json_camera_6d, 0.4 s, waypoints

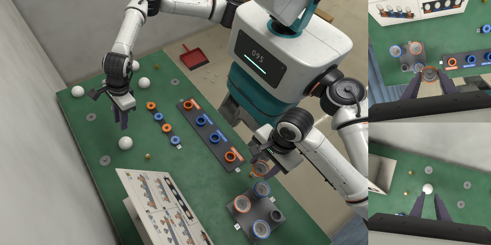R -232 1 825, -17 62 76, -63 -67 41, 30. L 245 146 718, -1 55 84, -54 -70 46, 53. Base. Camera 848, 1 -53 -85
{"right": {"position": [-0.232, 0.001, 0.825], "rotation": [-0.762, 0.410, -0.502, -0.626, -0.665, 0.406], "gripper": 0.030}, "left": {"position": [0.245, 0.146, 0.718], "rotation": [-0.839, 0.452, -0.302, -0.544, -0.704, 0.456], "gripper": 0.053}, "base": [0.000, 0.000, 0.000]}

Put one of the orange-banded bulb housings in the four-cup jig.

{"right": {"position": [-0.232, 0.001, 0.826], "rotation": [-0.762, 0.411, -0.501, -0.626, -0.665, 0.407], "gripper": 0.030}, "left": {"position": [0.190, 0.087, 0.791], "rotation": [-0.839, 0.453, -0.301, -0.544, -0.710, 0.447], "gripper": 0.043}, "base": [0.000, 0.000, 0.000]}
